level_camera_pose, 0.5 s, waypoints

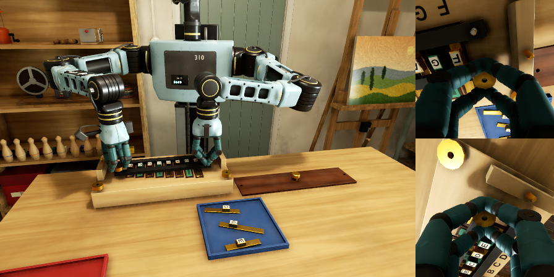R -251 360 624, 0 100 0, -60 0 80, 0, tips 20 -3 129, 19 3 130, -19 3 129, -19 -3 129. L 1 360 672, 0 100 0, 100 0 -2, 0, tips 20 1 129, 19 -4 130, -19 -3 129, -19 3 129. Base. Camera 442, 0 40 92, 100 -1 0
R437590406500600500440500580000t500500500i500500500m500500500r500500500 L500590418500600500600500498000t500500500i500500500m500500500r500500500 B500500500

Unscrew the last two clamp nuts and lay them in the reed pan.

R437589406500600500514500599018t499486502i500515502m500515503r500485504 L500590418500600500567500426019t499515502i500486501m500485503r500516502
